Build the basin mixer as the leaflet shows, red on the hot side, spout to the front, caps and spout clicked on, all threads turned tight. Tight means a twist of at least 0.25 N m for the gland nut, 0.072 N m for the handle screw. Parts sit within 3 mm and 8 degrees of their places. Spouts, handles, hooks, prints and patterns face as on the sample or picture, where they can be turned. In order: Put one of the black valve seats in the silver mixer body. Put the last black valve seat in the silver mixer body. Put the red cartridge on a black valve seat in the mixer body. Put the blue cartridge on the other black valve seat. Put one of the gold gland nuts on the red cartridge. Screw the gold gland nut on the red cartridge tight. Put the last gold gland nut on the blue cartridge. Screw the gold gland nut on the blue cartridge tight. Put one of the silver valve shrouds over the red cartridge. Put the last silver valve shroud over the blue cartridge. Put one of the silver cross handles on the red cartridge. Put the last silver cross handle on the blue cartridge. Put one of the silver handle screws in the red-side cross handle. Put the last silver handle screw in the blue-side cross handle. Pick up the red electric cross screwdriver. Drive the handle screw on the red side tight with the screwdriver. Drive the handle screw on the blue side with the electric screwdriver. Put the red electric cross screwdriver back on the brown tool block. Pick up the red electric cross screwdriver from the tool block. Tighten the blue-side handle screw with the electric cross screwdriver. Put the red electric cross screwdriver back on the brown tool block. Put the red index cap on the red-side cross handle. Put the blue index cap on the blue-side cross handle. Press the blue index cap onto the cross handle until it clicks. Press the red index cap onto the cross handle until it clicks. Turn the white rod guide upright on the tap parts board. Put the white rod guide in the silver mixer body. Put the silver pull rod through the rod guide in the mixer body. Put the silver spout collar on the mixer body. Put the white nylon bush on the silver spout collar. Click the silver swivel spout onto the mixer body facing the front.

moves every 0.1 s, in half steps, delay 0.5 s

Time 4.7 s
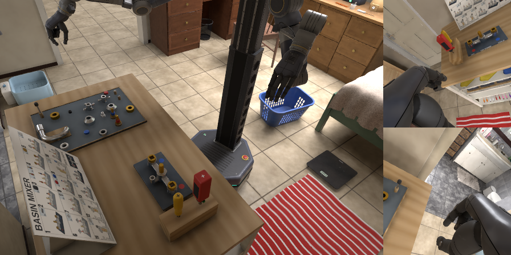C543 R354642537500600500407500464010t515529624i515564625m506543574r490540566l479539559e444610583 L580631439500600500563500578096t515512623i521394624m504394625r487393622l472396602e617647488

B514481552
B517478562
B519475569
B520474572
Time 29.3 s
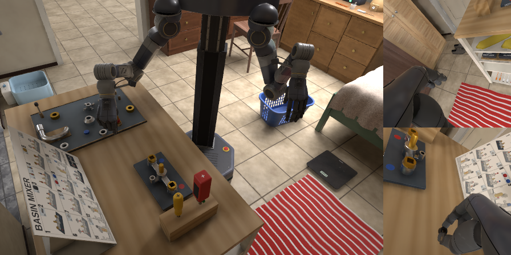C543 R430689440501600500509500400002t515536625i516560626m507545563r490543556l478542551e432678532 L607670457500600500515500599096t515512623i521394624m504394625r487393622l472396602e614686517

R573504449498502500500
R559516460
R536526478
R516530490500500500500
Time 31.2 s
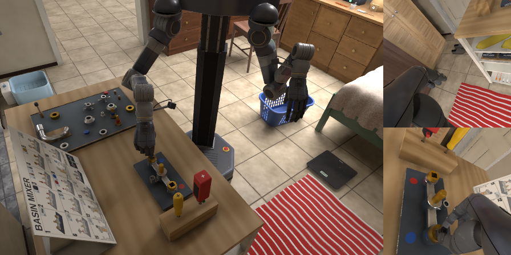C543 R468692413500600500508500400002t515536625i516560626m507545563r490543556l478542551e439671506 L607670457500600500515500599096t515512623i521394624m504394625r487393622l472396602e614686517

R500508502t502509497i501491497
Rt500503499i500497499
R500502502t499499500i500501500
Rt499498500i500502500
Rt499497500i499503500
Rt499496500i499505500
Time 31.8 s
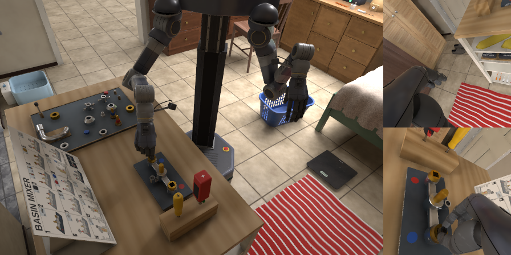C543 R468694413500600500508500400001t516536624i516560626m507545563r490543556l478542551e440672507 L607670457500600500515500599096t515512623i521394624m504394625r487393622l472396602e614686517

Rt500495500i499506500m500499505r500498504l500498504
Rt500497500m500499504r500499503l500499503
Ri500501500m500499508r500498507l501498506
Ri500498500m500500505r500499504l501500503
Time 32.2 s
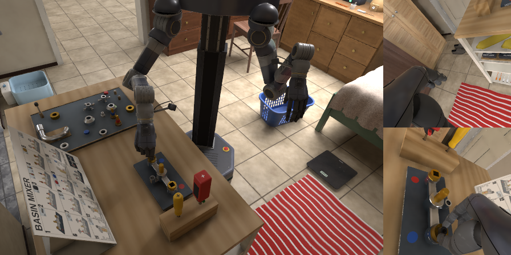C543 R468694413500600500508500400005t515533625i516561626m507545563r490543556l478542551e440672507 L607670457500600500515500599096t515512623i521394624m504394625r487393622l472396602e614686517

Ri500498500r500500504l500500503
Rm500500502r500500502l500500502
Rm500500502r500500502
Rm500500502r500500502
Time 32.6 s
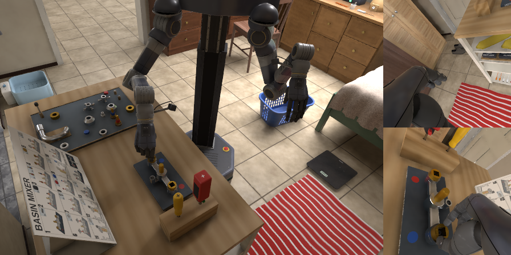C543 R468695413500600500508500400012t515529625i515567626m507544566r490542559l478541554e440672507 L607670457500600500515500599096t515512623i521394624m504394625r487393622l472396602e614686517

Rm499500502r500500502l501500501
R498496502r500499501
R499480504r500499501
R495464507498498498500m500500501l500499501
R482458522498494500500
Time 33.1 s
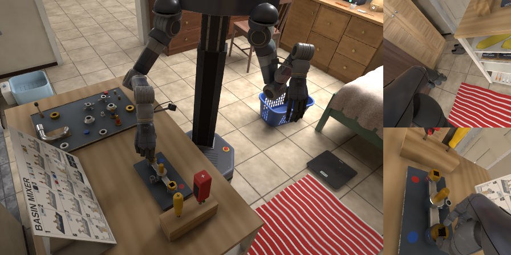C543 R468695413500600500508500400011t515529625i515565626m507544572r490541565l478540558e440672507 L607670457500600500515500599096t515512623i521394624m504394625r487393622l472396602e614686517

R465460543500490500500t500498500i500501500e472494523
R449472563500484500500
R437484576500482500500i500501500
R432492581502480500500
R431494583502478500500
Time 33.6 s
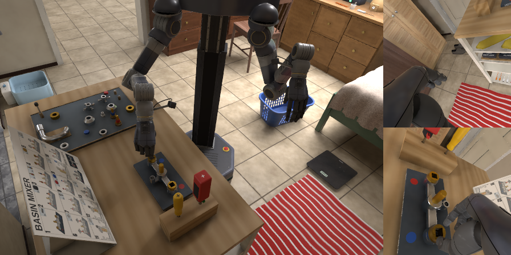C543 R468691414501600499509499400011t515529625i515565626m506543574r490540566l479539559e439672507 L607670457500600500515500599096t515512623i521394624m504394625r487393622l472396602e614686517

R431496583502478500500
R433494583500478500500
R433494583500478500500e486504556
R431494583502478500500
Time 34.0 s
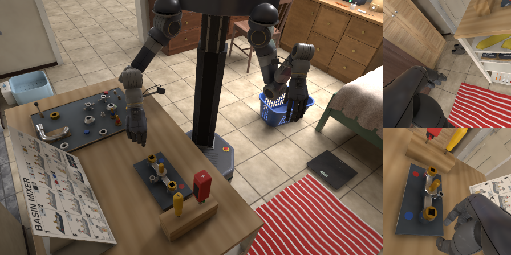C543 R456685428500600499521499402013t515527625i515566626m506543574r490540566l479539560e433674520 L607670457500600500515500599096t515512623i521394624m504394625r487393622l472396602e614686517

R431498583502478502500
R432500581502480502500
R439508573502484500500
R449516563502486500500
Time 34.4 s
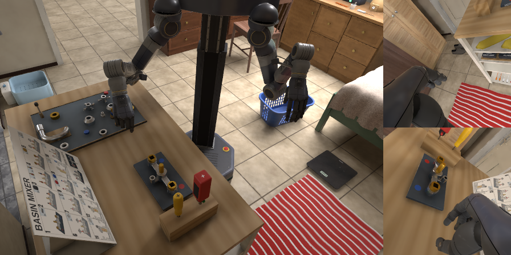C543 R441683446500600498536498407013t515527625i515566626m506543574r490540566l479539560e431677534 L607670457500600500515500599096t515512623i521394624m504394625r487393622l472396602e614686517

R466526542500490500500
R483532524500494500500
R494522510
R498506502
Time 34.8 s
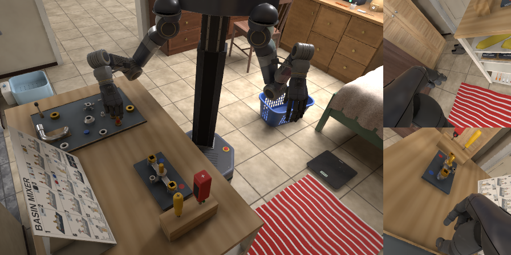C543 R426683463500600499550499413013t515527625i515566626m506543574r490540566l479539560e430677543 L607670457500600500515500599096t515512623i521394624m504394625r487393622l472396602e614686517

R500500502
hold
hold
hold
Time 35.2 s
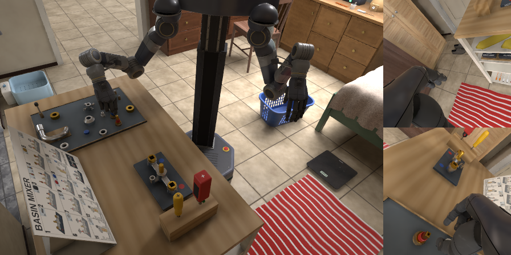C543 R419689471500600499556499417013t515527625i515566626m506543574r490540566l479539560e433679547 L607670457500600500515500599096t515512623i521394624m504394625r487393622l472396602e614686517

hold
hold
R502498502
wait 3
R508512506500502500500
R515526511500504500500
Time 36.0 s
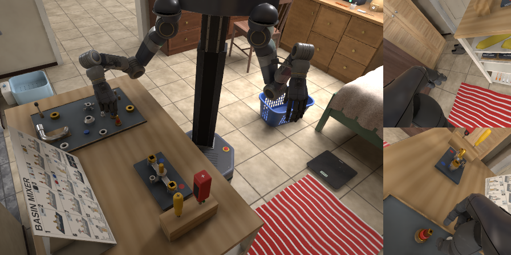C543 R419689471500600499556500417013t515527625i515566626m506543574r490540566l479539560e433679547 L607670457500600500515500599096t515512623i521394624m504394625r487393622l472396602e614686517

R513534511502504500500
R508536508502504500500e523512513
R503530505
R500522502
R500512502
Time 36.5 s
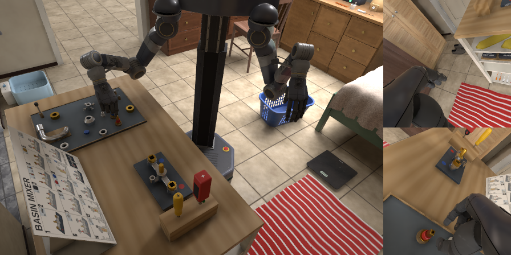C543 R420691472500600500555500416013t515527625i515566626m506543574r490540566l479539560e434680547 L607670457500600500515500599096t515512623i521394624m504394625r487393622l472396602e614686517

hold
hold
Rt500506500i500495500
Ri500494500
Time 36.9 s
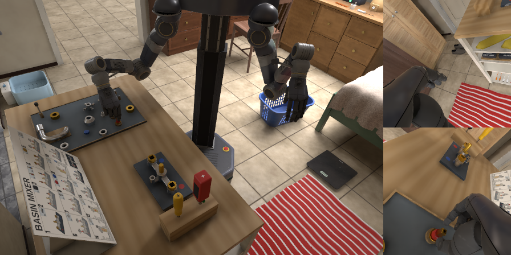C543 R422699473501600500553500415013t515527625i515566626m506543574r490540566l479539560e440683550 L607670457500600500515500599096t515512623i521394624m504394625r487393622l472396602e614686517

Rt500506500i500494500
Rt500506500i501494500
Rt500505500i501494500
Rt500506500i501494500
Rt500502499i500497499
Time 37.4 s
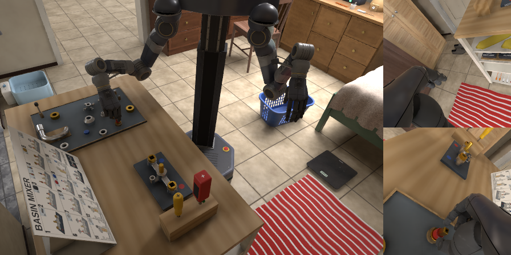C543 R422699473500600500553500415009t515529625i515564626m506543574r490540566l479539560e440684550 L607670457500600500515500599096t515512623i521394624m504394625r487393622l472396602e614686517

Rt501508497i501492497m500500499r500500499l500500499
Rt501515494i502486494m500500497r500500497l501500497
Rt502519493i503483493
Rm500500497r500500497l501501497
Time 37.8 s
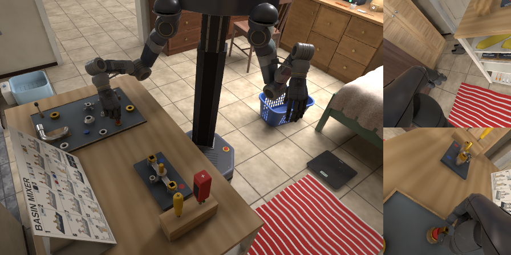C543 R422699473500600500553500415001t515535625i516558626m506543574r490540566l479539560e440684550 L607670457500600500515500599096t515512623i521394624m504394625r487393622l472396602e614686517

Ri503483493m500500497r500500497l501501497
Rm500500497r500500497
Rm500500497r500500497l500500498
Rm500500497r500500497l500500498
